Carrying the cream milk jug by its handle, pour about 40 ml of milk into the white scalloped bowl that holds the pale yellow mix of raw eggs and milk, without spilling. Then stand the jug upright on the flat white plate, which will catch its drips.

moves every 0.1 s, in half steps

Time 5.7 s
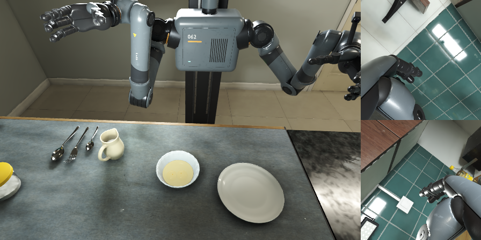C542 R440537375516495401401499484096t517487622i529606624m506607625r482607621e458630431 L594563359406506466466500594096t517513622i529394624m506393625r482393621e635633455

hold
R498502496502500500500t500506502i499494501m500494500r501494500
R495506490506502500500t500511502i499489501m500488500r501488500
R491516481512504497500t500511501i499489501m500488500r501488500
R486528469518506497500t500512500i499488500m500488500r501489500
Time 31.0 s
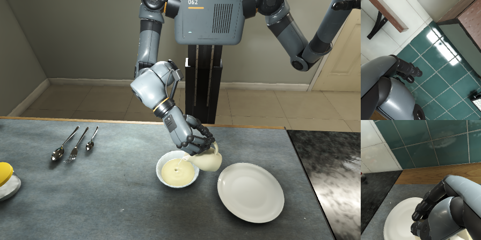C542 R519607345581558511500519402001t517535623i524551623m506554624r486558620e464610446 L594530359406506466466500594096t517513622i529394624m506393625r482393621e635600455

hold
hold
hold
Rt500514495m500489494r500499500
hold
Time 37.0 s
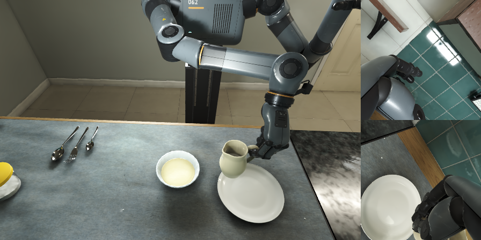C542 R556612340471594518506521402000t517539622i524548622m506556625r487557620e495565411 L594530359406506466466500594096t517513622i529394624m506393625r482393621e635600455

R558520500493468512500e549472507
R556524499495468508500e543472511
R546534499496470504500e535480510
R536542502498474500500e524490507
R520542503500484500500e514496507
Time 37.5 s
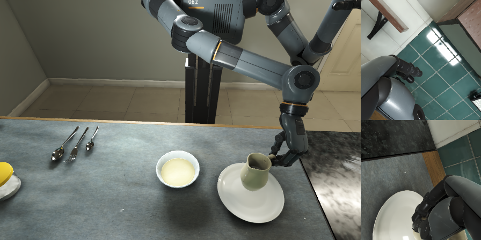C542 R568620339463593507529519406000t517539622i524548622m506556625r486557621e506559414 L594530359406506466466500594096t517513622i529394624m506393625r482393621e635600455

R506536504500492500500e504498504
R500524502e498496502
R498514502e502496500
hold
hold
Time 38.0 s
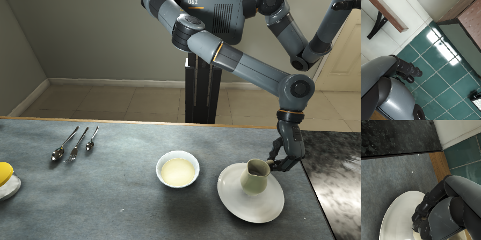C542 R569626340463593506532519407000t517539622i524548622m506556625r486557621e508558414 L594530359406506466466500594096t517513622i529394624m506393625r482393621e635600455

R500498500
hold
hold
hold
R500500502
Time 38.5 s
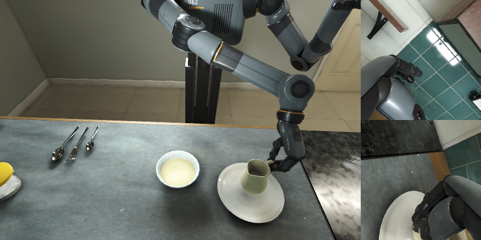C542 R569626340463593506532519407000t517539622i524548622m506556625r486557621e508559414 L594530359406506466466500594096t517513622i529394624m506393625r482393621e635600455

R500502500
R500504500502500500500e504494502
R498506498504500498500e504490500
R498506496504500496500e502494502
R498504496504500496500e504496504
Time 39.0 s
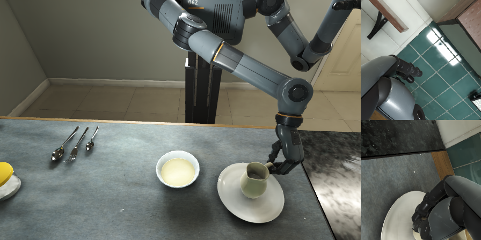C542 R569628339466594509533521408000t516539622i524548622m506556625r486557621e508558415 L594530358406506466466500594096t517513622i529394624m506393625r482393621e635600455

R500506500504500498500e510498505
R500506500504498498500e508500504
R500506500e506502502
R500506498
R500508500
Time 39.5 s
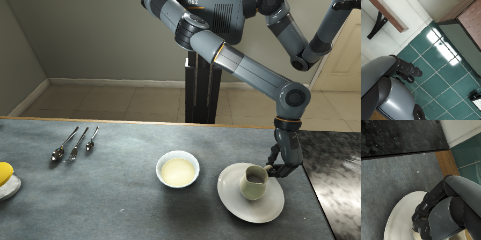C542 R569631339467594511534522409000t516539622i524548622m506556625r486557621e510558416 L594530359406506466466500594096t517513622i529394624m506393625r482393621e635600455

R500506502
R500506502
hold
R500502500
hold
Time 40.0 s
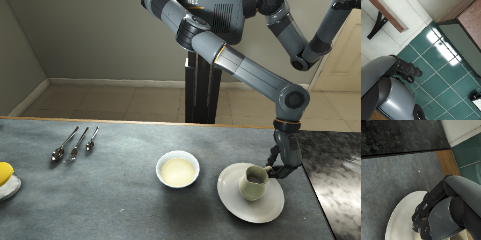C542 R569632339467594511534522409000t517539622i524548622m506556625r487557620e512559417 L594530359406506466466500594096t517513622i529394624m506393625r482393621e635600455

hold
hold
R498500500t504524489i499490496m500489495r500499499
Rt502508496i500504500m500501498r500505500
Rt500487501i502519502m500511499r499511501
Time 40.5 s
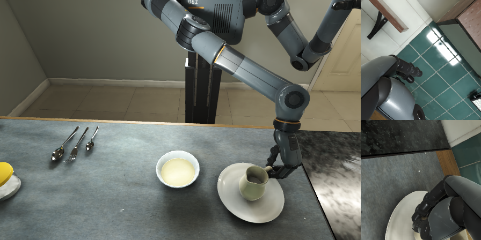C542 R569632339467594511534522409000t517539622i524548622m506556625r486558620e512559417 L594530359406506466466500594096t517513622i529394624m506393625r482393621e635600455

Rt500480502i502524503m500515500r499516501
Rt500479503i502521503m500514500r499514500
Ri502521502m500512499r499512500
Ri502517500m500508498r500504500
Rt500499500i501515500
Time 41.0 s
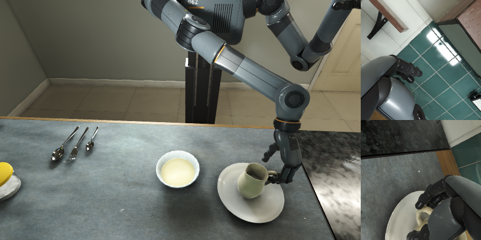C542 R569632339467594510534522409044t517519624i526577624m506580624r485577621e511559416 L594530359406506466466500594096t517513622i529394624m506393625r482393621e635600455

R498502500r500498500
Rm500498499
Ri500499500m500497500
Ri499493501m500496501
Ri499491500m500496501
